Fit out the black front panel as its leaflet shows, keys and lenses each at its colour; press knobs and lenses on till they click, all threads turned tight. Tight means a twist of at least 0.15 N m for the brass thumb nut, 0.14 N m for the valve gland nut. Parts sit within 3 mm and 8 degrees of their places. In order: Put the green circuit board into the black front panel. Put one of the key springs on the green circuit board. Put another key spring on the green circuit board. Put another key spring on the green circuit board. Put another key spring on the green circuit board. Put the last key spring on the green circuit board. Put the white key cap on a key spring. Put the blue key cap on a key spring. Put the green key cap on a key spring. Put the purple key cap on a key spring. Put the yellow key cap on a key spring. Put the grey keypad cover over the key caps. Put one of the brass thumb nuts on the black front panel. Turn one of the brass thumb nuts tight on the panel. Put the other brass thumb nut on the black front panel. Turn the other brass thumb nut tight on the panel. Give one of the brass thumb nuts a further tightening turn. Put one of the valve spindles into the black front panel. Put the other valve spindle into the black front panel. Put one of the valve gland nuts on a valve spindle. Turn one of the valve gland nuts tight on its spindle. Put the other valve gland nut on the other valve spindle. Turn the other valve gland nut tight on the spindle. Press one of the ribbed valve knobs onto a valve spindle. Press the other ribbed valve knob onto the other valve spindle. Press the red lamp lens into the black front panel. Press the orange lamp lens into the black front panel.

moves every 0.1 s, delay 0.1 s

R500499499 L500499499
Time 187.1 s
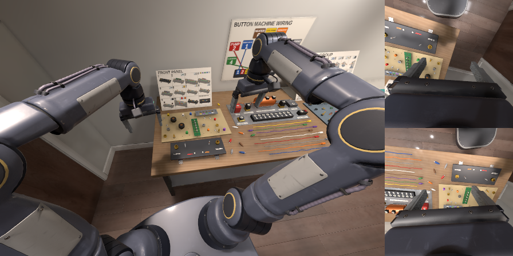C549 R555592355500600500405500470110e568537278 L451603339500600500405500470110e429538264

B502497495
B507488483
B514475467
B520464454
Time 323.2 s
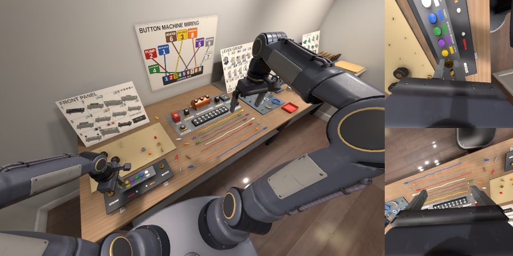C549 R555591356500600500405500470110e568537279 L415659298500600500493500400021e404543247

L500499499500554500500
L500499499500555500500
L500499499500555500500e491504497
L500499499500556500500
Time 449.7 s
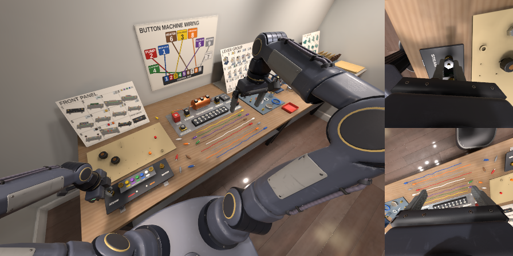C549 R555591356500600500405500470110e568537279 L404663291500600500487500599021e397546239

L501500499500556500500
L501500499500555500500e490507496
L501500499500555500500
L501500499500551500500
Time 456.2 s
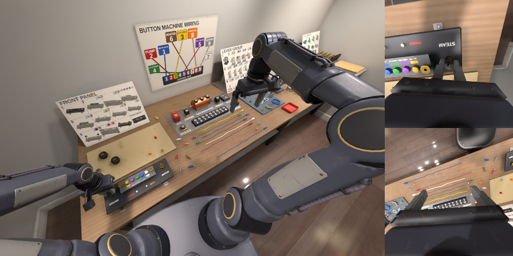C549 R555591356500600500405500470110e568537279 L403664291500600500401500486021e400544242

L500499499500553500500
L500499499500553500500
L500499499500554500500
L500499499500555500500e493504495
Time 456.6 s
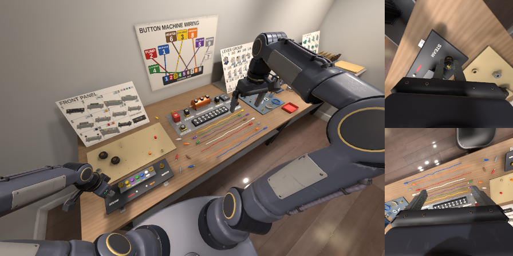C549 R555591356500600500405500470110e568537279 L403664291500600500421500561021e398545241

L500499499500554500500
L500499499500554500500
L500499499500553500500
L500499499500553500500
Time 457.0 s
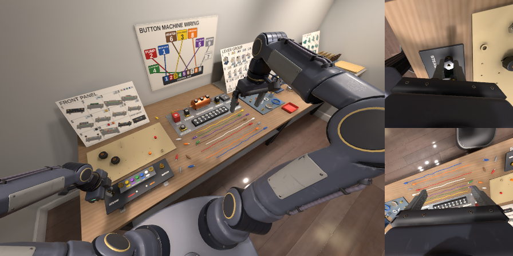C549 R555591356500600500405500470110e568537279 L403664291500600500490500599021e396547240

L500498499501554500500
L500498499501554500500e492506494
L500498499500554500500
L500498499500550500500
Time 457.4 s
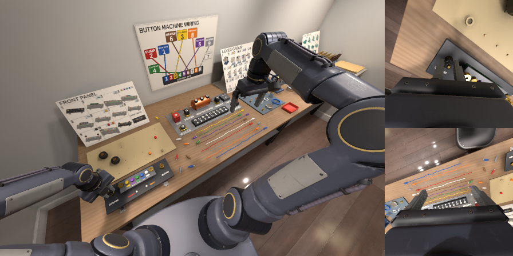C549 R555591356500600500405500470110e568537278 L403664291500600500564500576021e392549238

L500498499500532500500
hold
hold
L500498499500500500500
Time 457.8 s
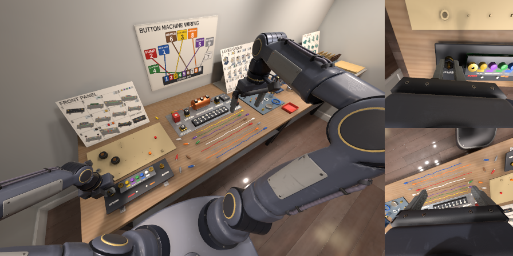C549 R555591356500600500405500470110e568537278 L403664291500600500589500546021e391550237

hold
L500498499500500500512
hold
hold
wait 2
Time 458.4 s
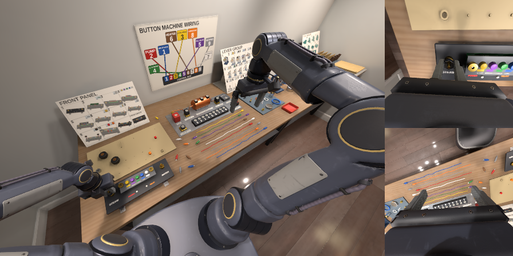C549 R555591356500600500405500470110e568537279 L403664291500600500589500546033e391550237

hold
L501500499500496500500
L501500499500477500500
L501500499501457500500
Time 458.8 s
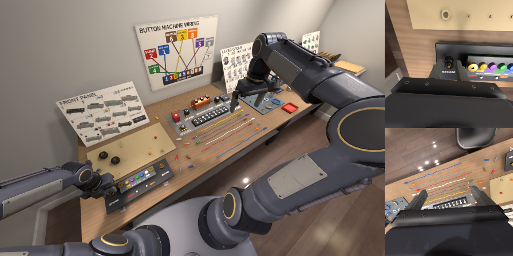C549 R555592356500600500405500470110e568537279 L403664291500600500581500558033e392550238

L500499499501448500500
L500499499500446500500
L501499499500447500500
L500499500500446500500
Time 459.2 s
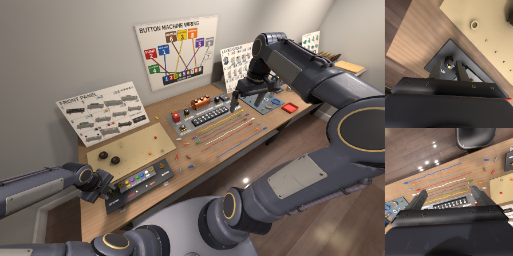C549 R555592356500600500405500470110e568537279 L403664291500600500517500599033e396547239

L500499499500445500500e504498502
L500500499500447500500
L501500499500446500500
L501499499500446500500
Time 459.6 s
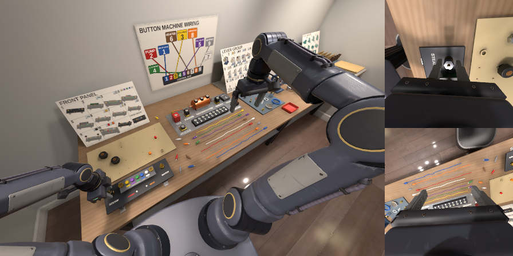C549 R555591356500600500405500470110e568537279 L403664292500600500439500580033e398546241

L500499499500447500500
L500499499500445500500
L500499499500445500500
L500499499501447500500
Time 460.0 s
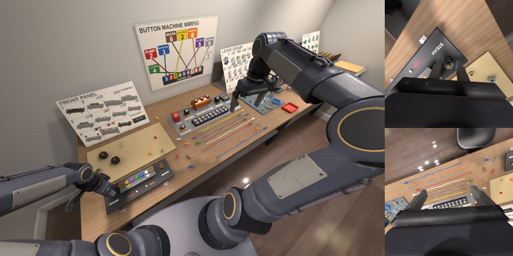C549 R555591356500600500405500470110e568537279 L403664291500600500401500512033e400544242

L501500499501447500500
L501500499500446500500
L500500499500445499500
L500499499500447499500
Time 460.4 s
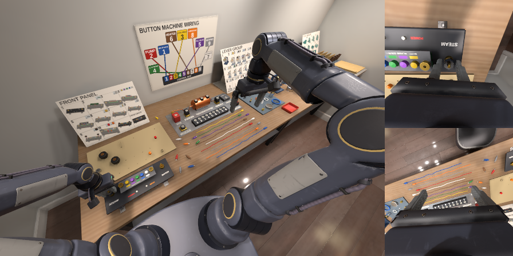C549 R555591356500600500405500470110e568537279 L403664291500600500423500436033e403543244

L500499499500447500500e502499501
L500499499500447500500
L500500499500445500500
L500500500501446500500
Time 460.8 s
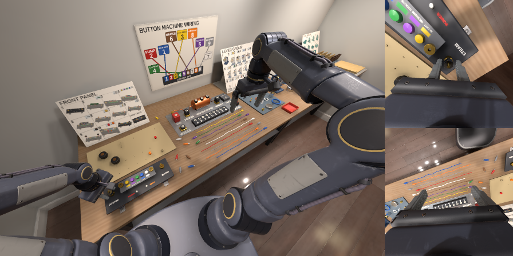C549 R555591356500600500405500470110e568537279 L403664291500600500493500400033e404542245

L501499499501447500500
L501499499500446500500
L500499499500446500500
L500500499500449500500
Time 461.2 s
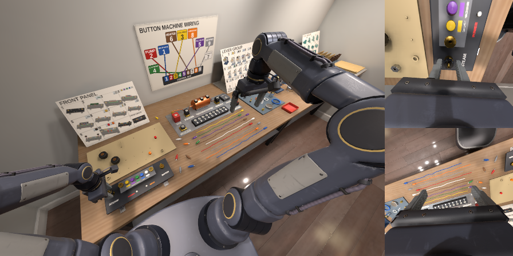C549 R555591356500600500405500470110e568537279 L403664291500600500566500425033e407541246

L500500499500468500500
hold
L500499499
L500499499500500500467
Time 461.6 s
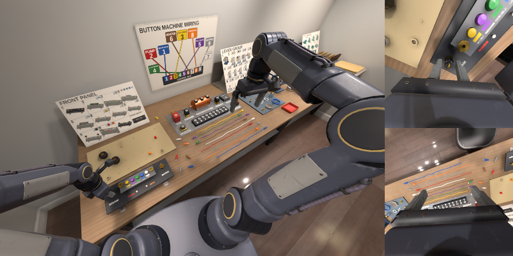C549 R555591356500600500405500470110e568537279 L403664291500600500585500447033e407541247

hold
hold
hold
hold
hold
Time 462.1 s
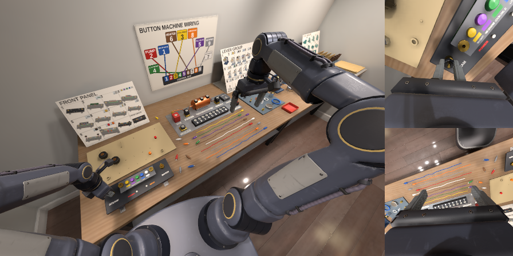C549 R555591356500600500405500470110e568537279 L403664291500600500585500447022e407541247

L500500499500504500500
L500500499500523500500
L500500499500543500500
L500500499500552500500
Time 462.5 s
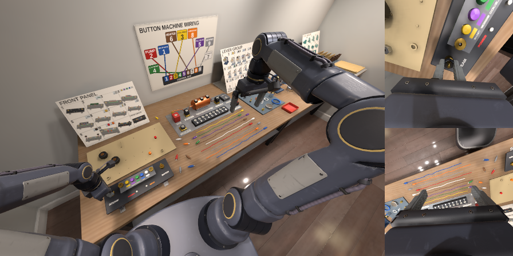C549 R555591356500600500405500470110e568537279 L403664291500600500563500422021e407541246

L501500499500553500500e493503495
L501499499500554500500
L501499499500554500500
L501499499500553500500
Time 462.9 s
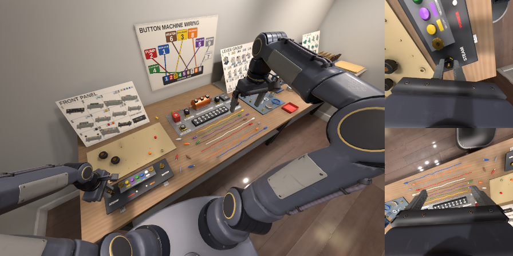C549 R555591356500600500405500470110e568537279 L403664291500600500489500401021e404542245

L501499499500555500500
L501499499500555500500
L501499499500553500500
L500499499500554500500
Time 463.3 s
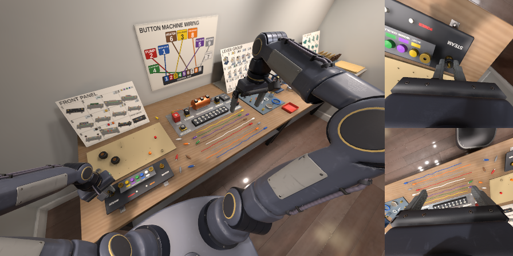C549 R555591356500600500405500470110e568537278 L404664292500600500420500440021e403543243

L500499499500553500500
L500499499500553500500e492503496
L500499499500555500500
L500499499500554500500
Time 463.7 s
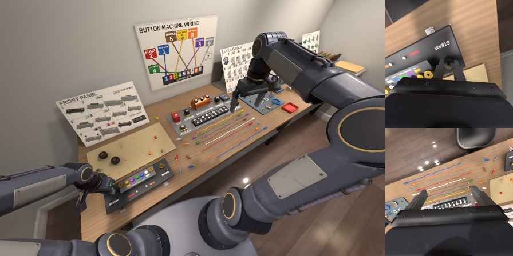C549 R555591356500600500405500470110e568537278 L404664292500600500401500517021e400545242

L500499499500553500500
L500499499500554500500
L500499499500553500500
L500499499500553500500
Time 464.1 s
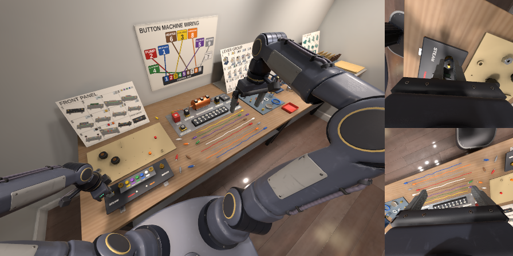C549 R555592356500600500405500470110e568537279 L404664292500600500443500582021e398546241

L500499499500553500500
L500499499500553500500e493505494
L500499499500555500500
L500499499500553500500
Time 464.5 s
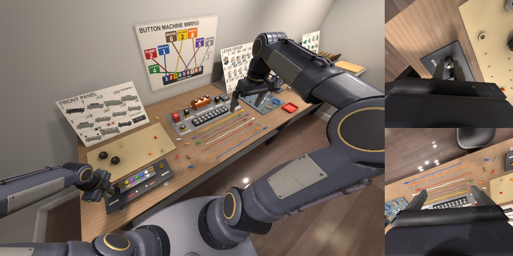C549 R555591356500600500405500470110e568537279 L404664291500600500519500598021e395547239

L500499499500554500500
L500499499500555500500
L500499499500551500500e491506495
L500499499501532500500
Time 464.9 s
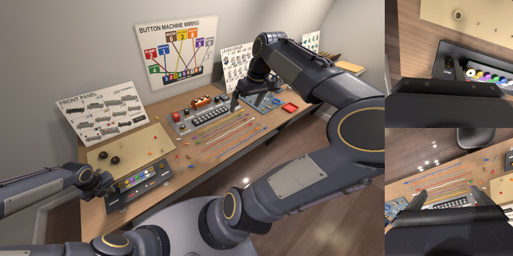C549 R555591356500600500405500470110e568537279 L404664291500600500583500556021e392550237

L500499499501512500500
hold
hold
L500499499500499500512
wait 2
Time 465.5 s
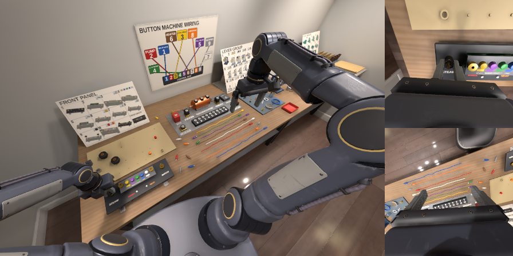C549 R555591356500600500405500470110e568537279 L404664291500600500588500547021e391550237

hold
hold
hold
L500499500500497500500
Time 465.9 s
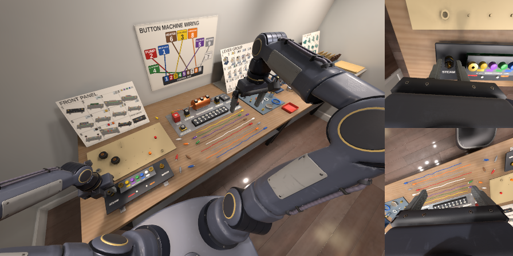C549 R555591356500600500405500470110e568537279 L403664291500600500588500547033e391550237

L500499499500478500500
L501499499500458500500
L501499499500449500500
L501500500500446500500
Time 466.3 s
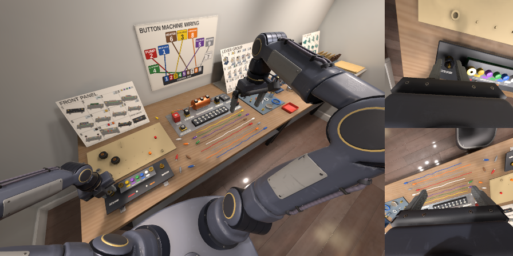C549 R555591356500600500405500470110e568537279 L403664291500600500562500579033e394548238

L500500499500446500500
L500499499500446500500
L501499499501446500500
L501499499500447500500
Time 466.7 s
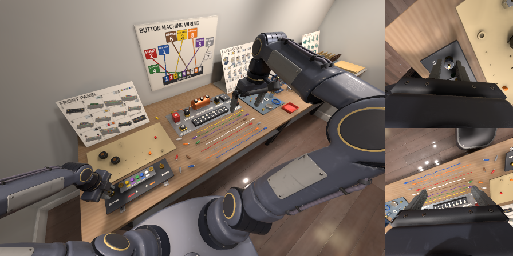C549 R555591356500600500405500470110e568537279 L403664292500600500485500599033e397546240

L500499499500447500500e503498503
L500499500500447500500
L500500499500446500500
L500500499500446500500
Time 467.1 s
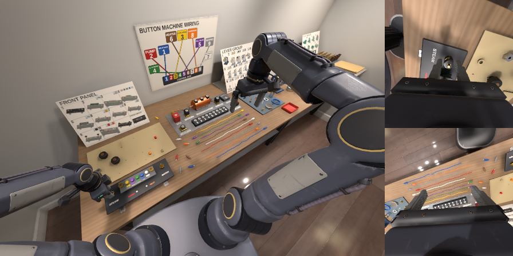C549 R555592356500600500405500470110e568537279 L404664292500600500419500558033e399545242

L500499499500447500500
L501499499500446500500
L501499499500446500500
L500500499500446500500
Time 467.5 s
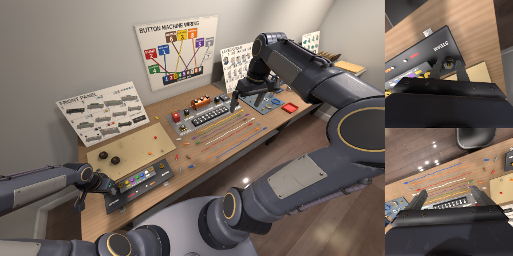C549 R555592356500600500405500470110e568537279 L404664291500600500402500482033e401543243

L500500499500446500500
L501499499500447500500e503499500
L500499499501447500500
L500500499501446500500
